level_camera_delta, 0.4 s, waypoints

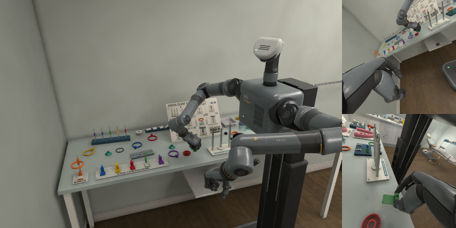R 113 823 1349, 6 95 31, 90 8 -42, 4, tips 16 32 123, 25 61 125, 6 44 64, -13 42 57. L 148 648 744, 1 100 0, 61 -1 -80, 16, tips 17 -23 124, 25 -68 124, 6 -43 75, -13 -40 67. Base. Camera 1754, -2 40 92, 100 4 0

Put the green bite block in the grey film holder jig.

R443500492500558502496t502510497i499490496m500500501r500500500 L500500500500500500501t500501500i500500500m500500499r500500499 B500500500
